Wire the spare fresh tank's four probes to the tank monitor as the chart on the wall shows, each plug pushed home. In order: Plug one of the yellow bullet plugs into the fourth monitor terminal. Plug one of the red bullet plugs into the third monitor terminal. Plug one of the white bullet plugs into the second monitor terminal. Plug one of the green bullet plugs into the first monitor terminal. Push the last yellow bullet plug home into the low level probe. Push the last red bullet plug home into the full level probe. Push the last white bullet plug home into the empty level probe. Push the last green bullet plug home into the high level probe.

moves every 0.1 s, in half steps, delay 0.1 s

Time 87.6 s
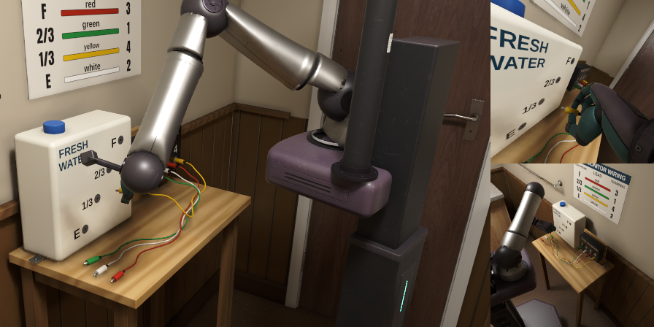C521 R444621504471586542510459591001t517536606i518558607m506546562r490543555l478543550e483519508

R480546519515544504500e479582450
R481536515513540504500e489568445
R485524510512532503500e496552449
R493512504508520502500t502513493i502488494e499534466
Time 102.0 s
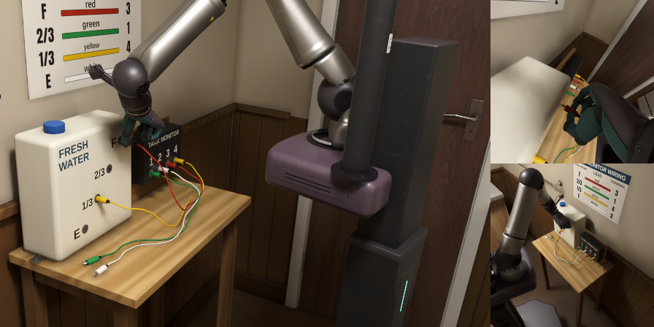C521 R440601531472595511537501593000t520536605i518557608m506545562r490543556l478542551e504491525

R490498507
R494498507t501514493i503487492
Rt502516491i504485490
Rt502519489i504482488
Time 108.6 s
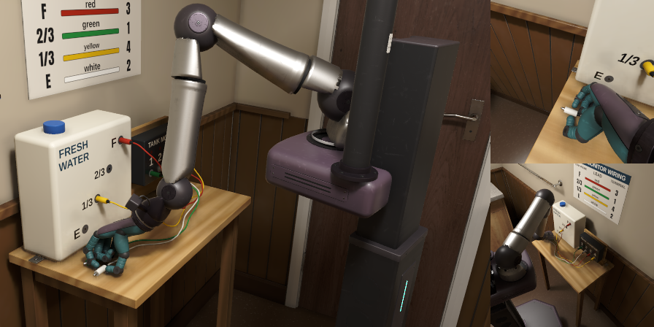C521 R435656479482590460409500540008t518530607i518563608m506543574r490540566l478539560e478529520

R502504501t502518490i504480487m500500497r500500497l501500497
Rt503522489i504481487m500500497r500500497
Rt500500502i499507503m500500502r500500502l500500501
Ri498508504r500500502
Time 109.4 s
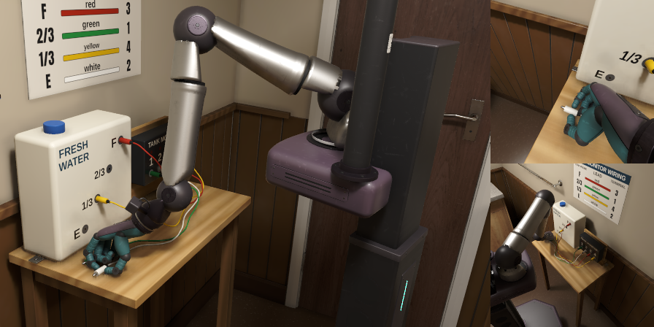C521 R435657479482590460409500540006t518532607i518563608m507543574r490540566l479539559e478529520

R504500499i501495500
hold
Rt500501500
Rt501506496i501492495m500500499r500500499l500500499
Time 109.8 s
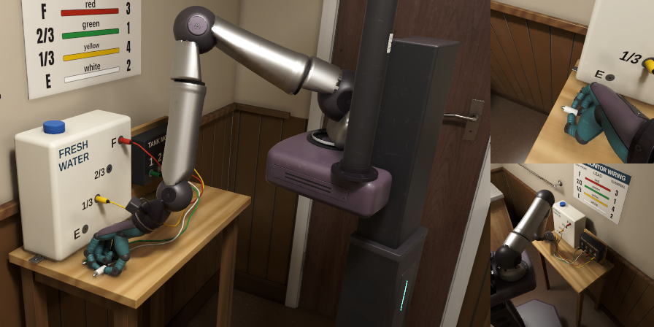C521 R435657479482590460409500540002t518535607i518560609m507543574r490540566l479539560e478529519

Rt502517489i503482488m500500497r500500497l500500497
Rt503523483i505477482l501500497
Rt503518488i504482488m500500497r500500497
Rt502515491i503484491m500500497r500500497l501501497
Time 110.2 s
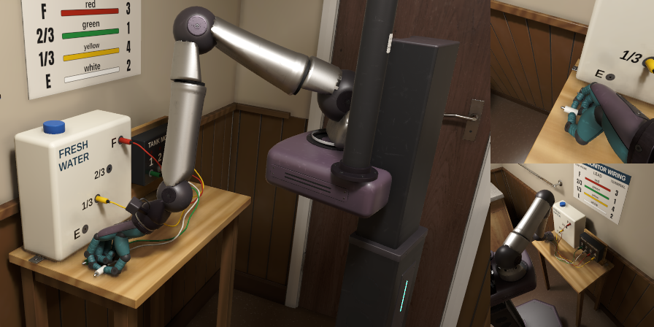C521 R436657479482590460409500540000t518537605i519558607m507543571r490540563l479539557e478529519

Rt501511495i502487494m500500497
R501494502502504501500m500500497r500500497
R501482502504514501500t501511494m500500497r500500497l500500498
R503468503506526502500
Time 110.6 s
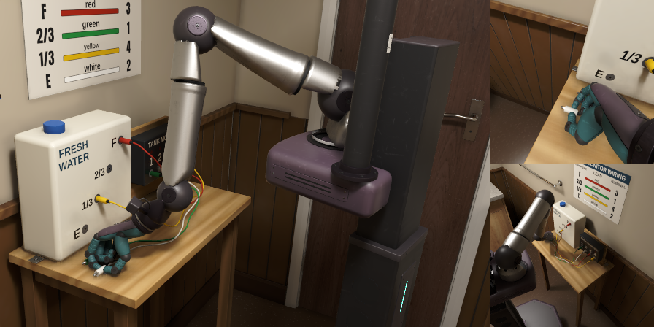C521 R436657479482590461409500541000t518537606i518558608m507543568r490540560l479540554e478528518

R505458504508538502500m500500497r500501497l500500498
R507456506510544503500
R508458509512546503500t502514492i503485491m500501498l500501499
R509464511512548501500t502517489i504483488m500501498r499501499l500501499
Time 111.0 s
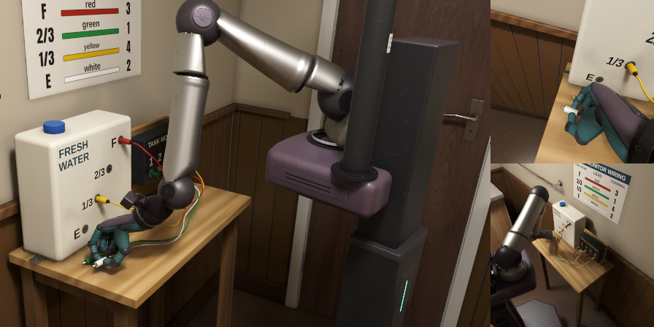C521 R436650480473591469420497560000t518537606i518558608m507543564r491541557l479540552e482522509

R511468512510548501500t503520487i505480486
R511474513510548501500t503522485i505478484m500501499r499502499l500501499
R510478515510546501500t504524482i506476481
R509482519512546501500t504525482
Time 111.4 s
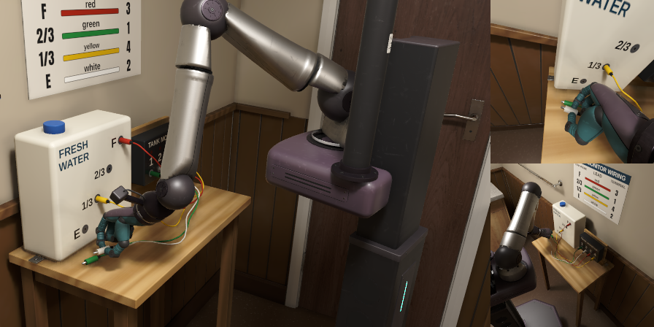C521 R436646482466592482437492577000t518537606i518558608m507545563r490542556l478541551e484520503

R509484519512546503500t503522484i505478483
R509488519512548503500t502518488i504481487m500500499r500501499l500501499
R509490519510548503500t501514491i503485490m500501498r500501498
R507494521510548501500t501511494i502488493r500501499
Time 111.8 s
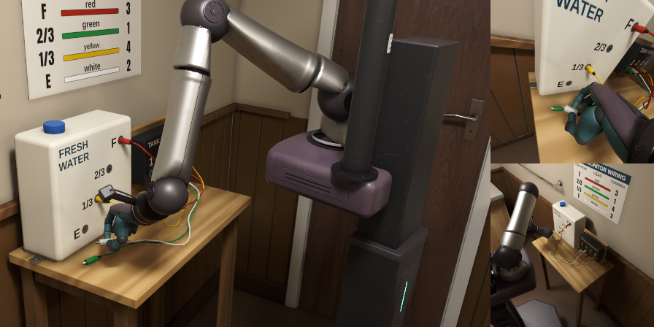C521 R438643487462592500464485592000t518537605i519558608m507545562r490543555l478542550e484522498

R504496522510546501500m499500500
R502498521510546501500
R500498521510546503500
R500500521510548503500
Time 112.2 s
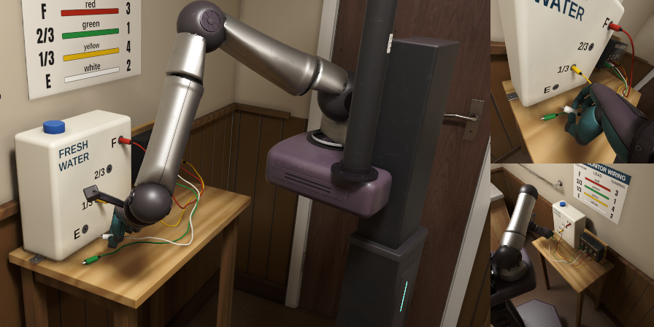C521 R438642491464592516491480598000t518536606i518558608m506545562r490544555l478543550e482527497

R496502520512548503500
R493506517510546501500m501500501r500500501l501499501
R489508516510546501500
R487508515510544501500
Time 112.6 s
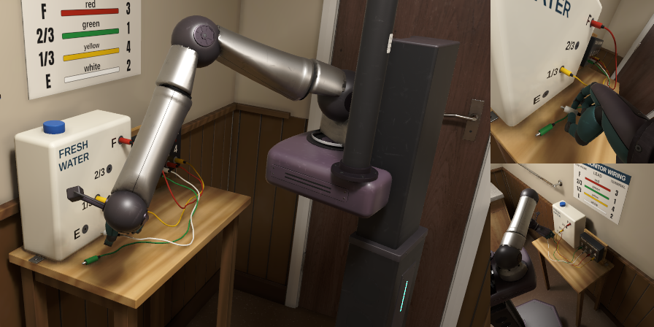C521 R437643495469590531518474595000t518536606i518558608m506545562r490544555l478542550e480536495

R485508515510542503500
R487508511508534502500
hold
hold
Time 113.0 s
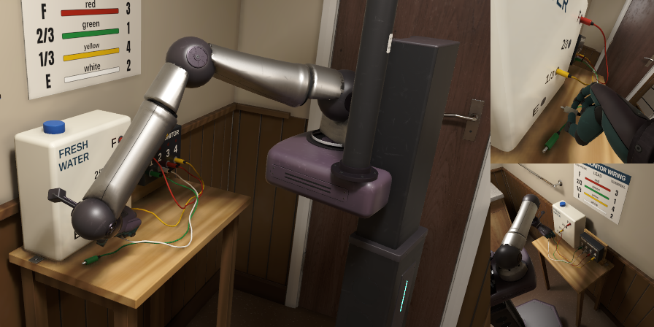C521 R435645497477588542540469586000t518536606i518558608m507545563r490543556l478542551e478545494

hold
hold
R490500507499502498500
R478502512497504495500
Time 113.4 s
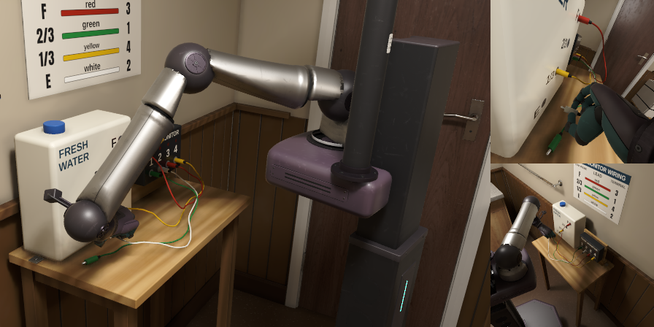C521 R434645497478588543542469585000t518536606i518558608m507545563r490543556l478542551e478545494

R468504518496504493500
R466504517496504493500
R471502515
R476500510
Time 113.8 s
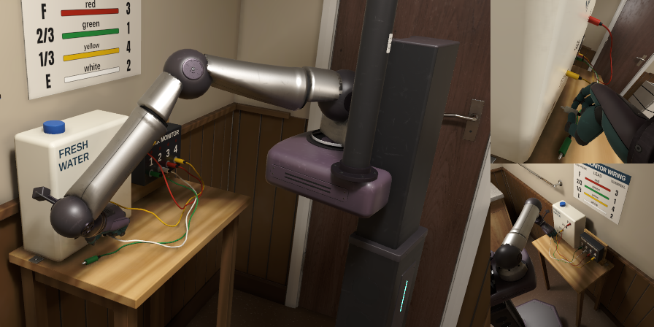C521 R428646500483590541543469585000t518536606i518558608m507545563r490543556l478542551e477549496

R481498509
R483498510
R488498507500500500500
Rt502513493i503487492
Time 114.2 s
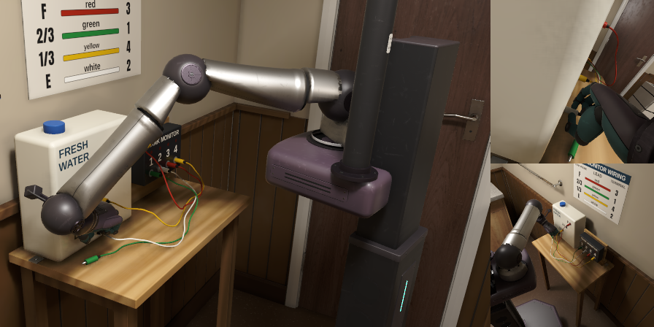C521 R425646501483590541543469585000t517536606i518558608m507545563r490543556l478542551e477551496

R496498505t503516491i503484490
Rt504519488i504482487
Rt504521486i505480485
Rt505524484i505478483
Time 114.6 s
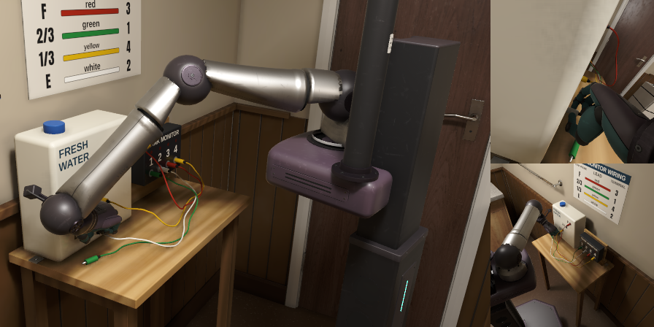C521 R425646501483590541542469585000t517536605i519558607m507545563r490543556l478542551e477551496

Rt505526481i506476480
R492498506
R485500508
R479500509
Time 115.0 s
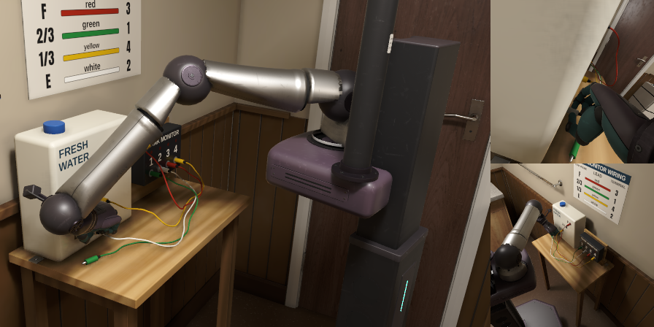C521 R425646501484590541542469585000t517537605i518558607m507545563r490543556l478542551e476552496

R476498510
hold
R483498508
hold
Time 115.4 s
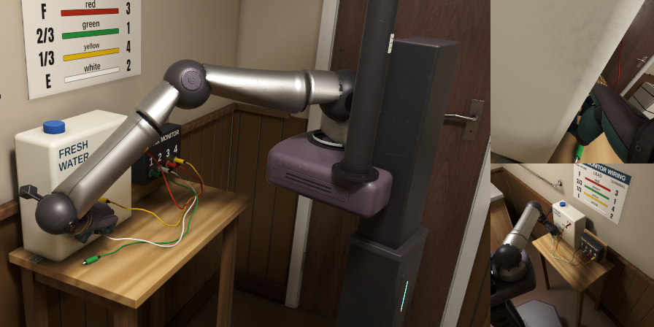C521 R423646502484590541543469585000t515538605i518558607m507545563r490543556l478542551e476554496

hold
hold
R495496505t503513492i503485492
R499496502t501500500i500499500
R499494502t500498500i500502500
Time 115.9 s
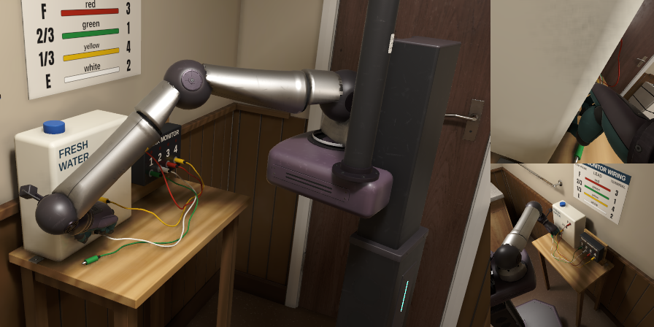C521 R423646502483590541543469585000t515537605i518558608m507545563r490543556l478542551e476553496

R500492500t500496500i499504500
R508486494t501494500i500505499m500499503r500499502l500499501
R520478487t502493501i499505500m500499506r500498505l501497503
R536474477t503496501i500502500r500499504l500499504
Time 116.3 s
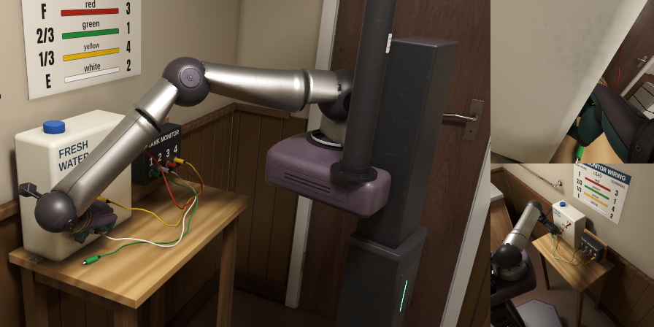C521 R423644501483590541543469585009t515531605i518564607m507544565r490542558l478541552e476551497

R550474471t502499501m500500506r500498506l500499503
R567478463m500500505r500499505l500501504
R575484463m500499505l501499504
R558490473r500500502l501499504
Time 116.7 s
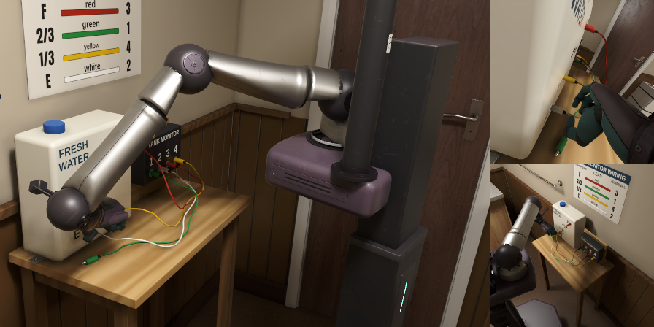C521 R431641496483590541542469585010t517530606i518564608m507544572r490541564l478540556e477546496

Rr500500502
R511498497
hold
hold
R506498500496490501500t499494500i499506500
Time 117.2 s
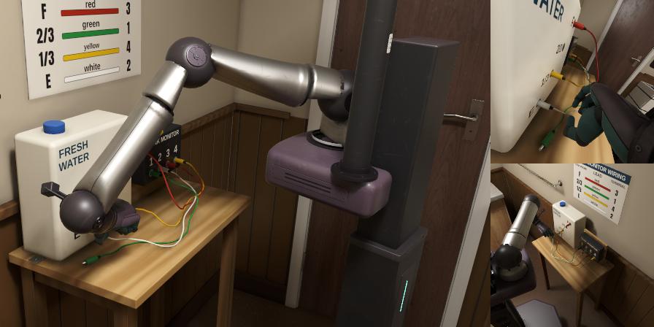C521 R437640494483590541542469585009t517530606i518564608m507543574r490541566l479539559e478542495

R509496496494478500500t498484505i497517505e506470502
R514496494491466502500t498481513i497524517e513450499
R519496491489458501500t498481516i498519515e514446502
R522498488487456502500
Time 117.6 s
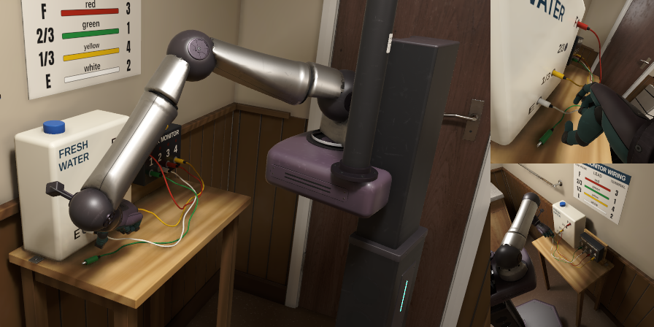C521 R438640493479591537534472590030t516517612i515580615m507543574r490541566l479539559e479538496

R525498486487456502500t500494505
R528500483487456502500t500498501
R528500481489456503500
R524502482489454501500t500499500
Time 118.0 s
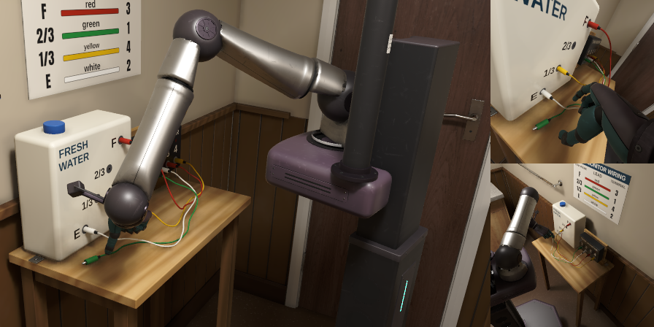C521 R441640490470593523509479597046t515505623i515590624m507543574r490541566l479539559e482528497

R519502483489454501500
R515502485487454501500
R510502486487456502500
R503502488487456502500
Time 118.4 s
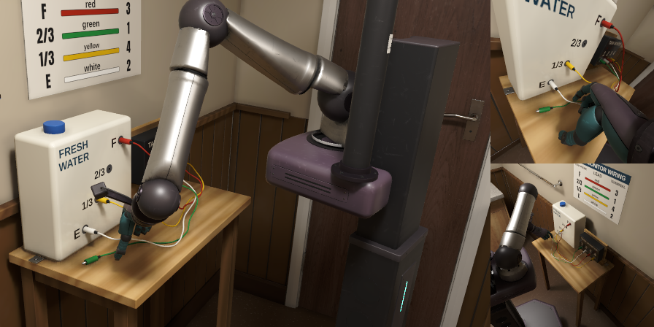C521 R444641486465593506479486597047t515504623i515590624m507543574r490541566l479539559e484521499

R496502493487456502500
R491504495487456502500
R486504498487456502500
R481504501489456503500
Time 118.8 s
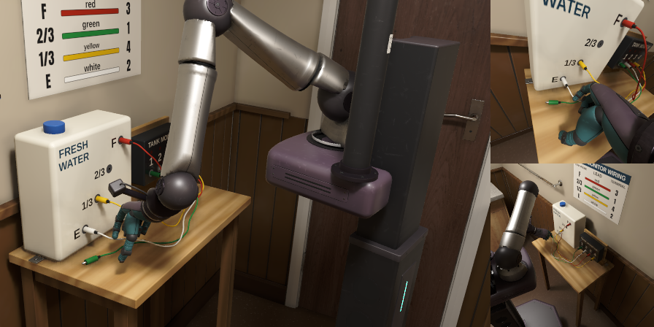C521 R443642484464593489455493589047t515504623i515590624m507543574r490541566l479539559e485517503

R476504504489456503500
R474504505489456503500
R471506506489458501500
R471506508491468502500
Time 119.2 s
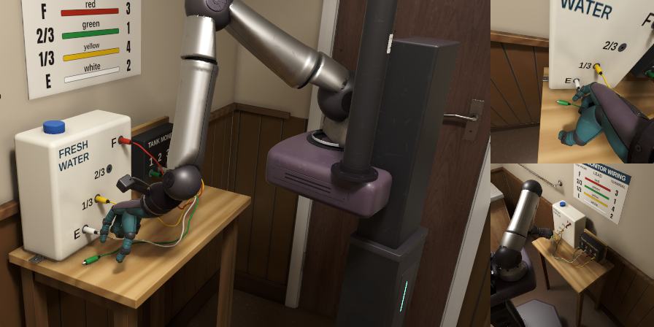C521 R439643484468591474433498574047t515504623i515590624m507543574r490541566l479539559e485516510

R471506506494478500500
R480504505
hold
hold
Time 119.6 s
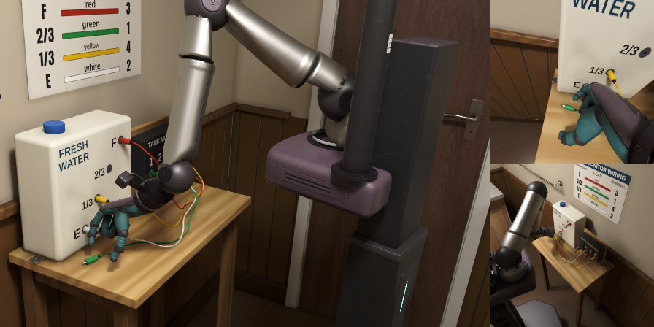C521 R434644484472590467425500566047t515504623i515590624m507543574r490541566l479539559e484516514

hold
R501516502
R499532504500502500500
R497542503499504502500
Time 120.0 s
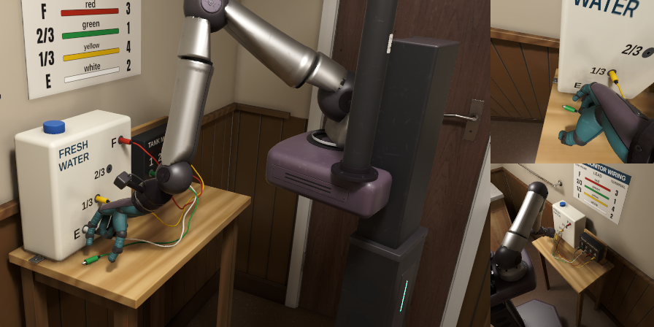C521 R434645485472590467424500565047t515504623i515590624m507543574r490541566l479539559e484517514

R495538503499504502500
R500530500
R502522499
R513512491r500499500
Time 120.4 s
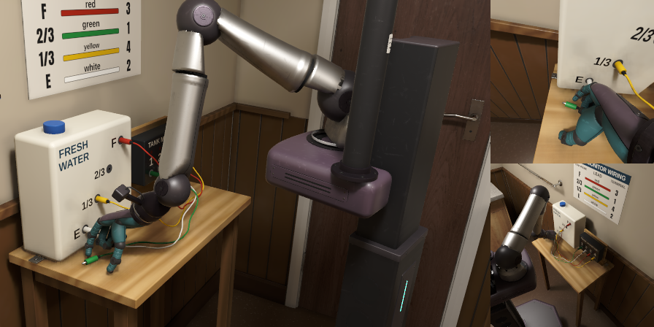C521 R433652485471590467426500567047t515504623i515590624m507543574r490541566l479539559e480525513

R521504483
R530502475t498500500
R532502474t497499500
R533502472
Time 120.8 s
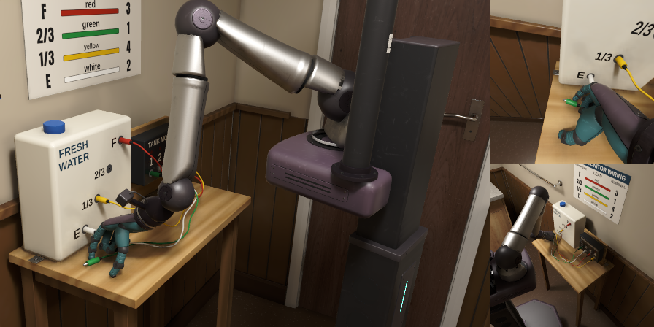C521 R436653482470590467426500567046t516506623i515590624m507543574r490540566l479539559e480525511

R532500476t496498500
R521488483
R505476495t496497500
R479464517t500498499
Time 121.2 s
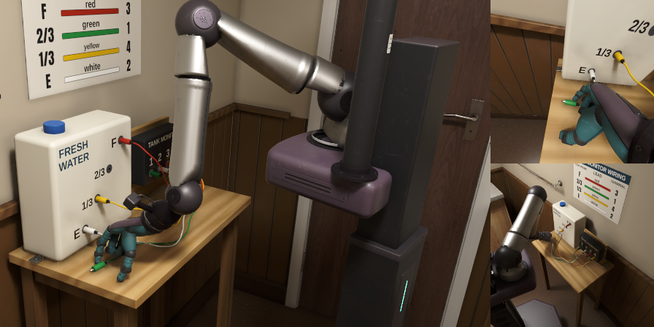C521 R440652479471590467426500567047t513505623i515590624m507543574r490540566l479539559e480525509

R460460532t502499500r500501500
R463470529
R479482517t501500500
Rt501501500
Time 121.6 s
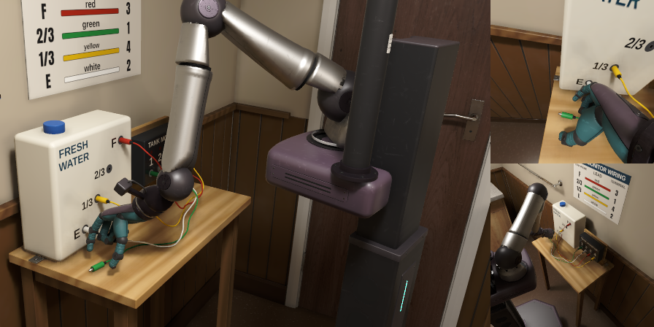C521 R434646483471590467426500567048t514503623i515590624m507543574r490540566l479539559e483519513

hold
hold
R502512501500498500500t500502498i500496495
R501524498500494500500t501508492i501488484
R501534498500492500500t501511484i501489485
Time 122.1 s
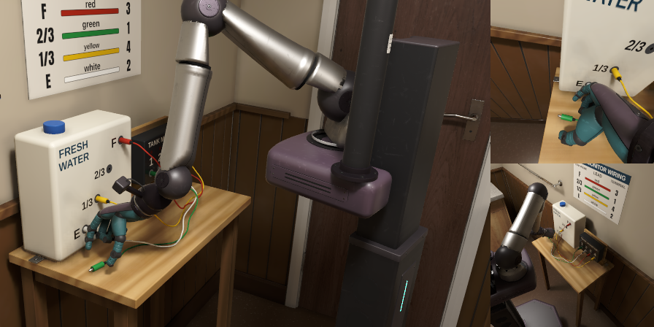C521 R433647483471590467425500566044t515506622i515586621m507543574r490540566l479539559e482521513

R501534498500490500500t501510485i502491489
R500530500500490500500t500509491i501491497
R498526499500490500500t500509497i501489500
R498522499500492500500t501512499i501488500
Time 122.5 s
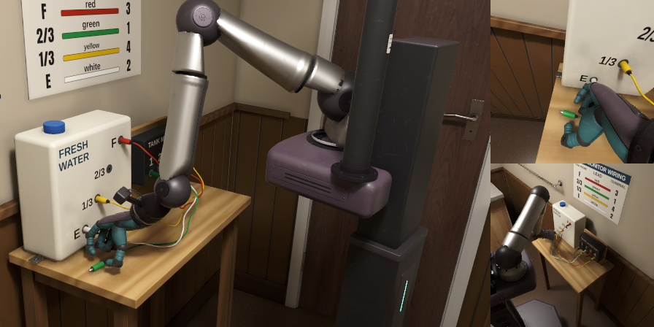C521 R433653483473590465422500562024t516519607i517572608m507543574r490540566l479539559e480526514

R498518499502492501500i500495500
R500512500t501506500i501496500
R502510501t500503500i500498500
R502506499t500496499i501495498
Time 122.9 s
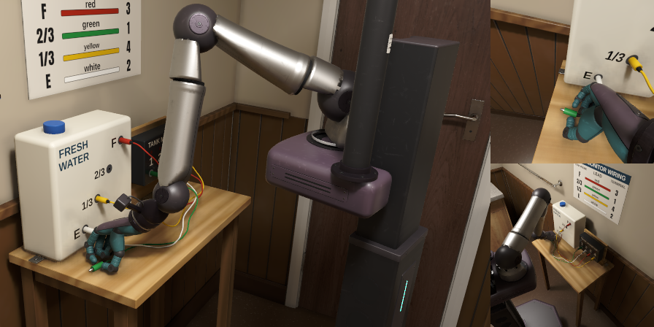C521 R432656483474590465419500559010t517529606i518564608m507543574r490540566l479539559e479528514

R502504501t501507495i503486493m500500498r500500498l500500498
Rt500502499i500498499m499500500r500499500l500500501
Rt501511497i501493497m500500499r500500498l500500499
Rt500501501i499507503m500500502r500500501l500500501
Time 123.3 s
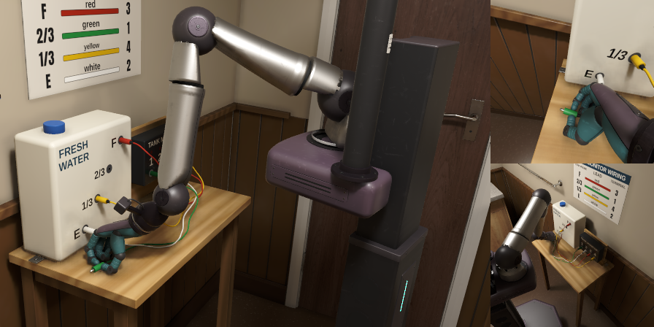C521 R432657483474590465419500559003t518532604i519557605m506543573r490540565l479539559e478529514

Rt500499502i498507503
Ri498508503r500500502
Ri499503501
hold
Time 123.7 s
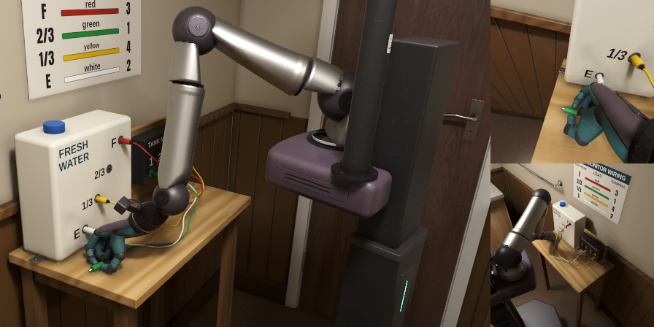C521 R432657483474590465419500559006t518533606i518563608m506543575r490540566l479539559e478529514

Rt499504501i500496501
R502500499t500504500
Ri501495500
Rt500499500
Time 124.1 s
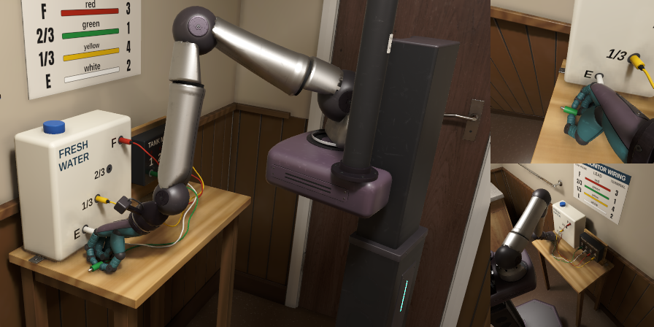C521 R432657483474590465419499559002t518535607i518561609m506543575r490540567l479539559e478529514

R504498499t501507495i502490494m500500498r500500498l500500499
R509482498502508501500t502518488i504481487m500500497r500500497l501500497
R515458498504520501500t503524484i505477483m500500497
R530430498508532502500t502520488i504481488m500500497r500500497
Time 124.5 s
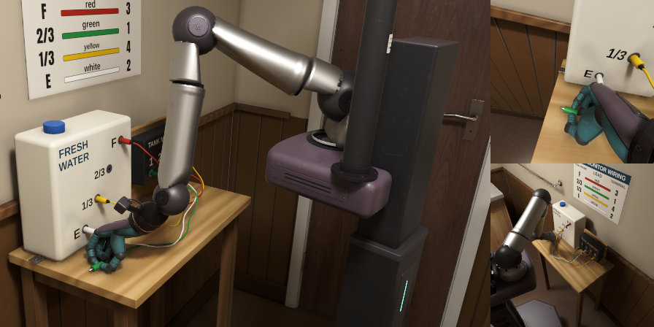C521 R433656483473590466420499561000t518536605i519558607m507543572r490540564l479539558e479527513

R544410500510540501500t502516491i503484491m500500497r500500497l501501497
R560396502510544501500t502515491i503485491m500500497r500500497
R569390507510544501500t502518489i503483489m500500497r500500497
R573390513510544501500t503520486i504480486m500500497r500500497l500500498
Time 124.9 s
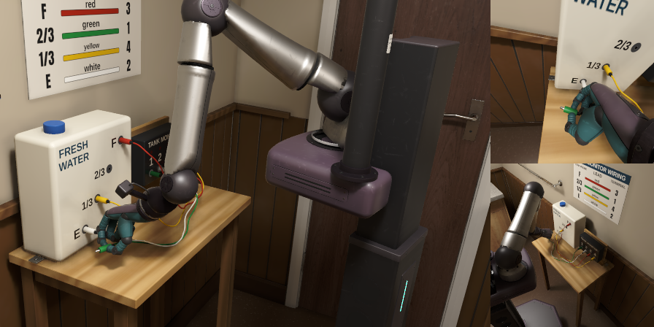C521 R438643483467591476434496575000t518536606i519558608m507543569r490540561l479540555e485517507

R571392520513546499500t503523484i504478484m500500497l500500498
R568398525513546499500t503525481i505476481m500500497r500501497l500500498
R560406532513546499500t504526480i506475480m500500497l500501498
R549420539513546499500m500501498
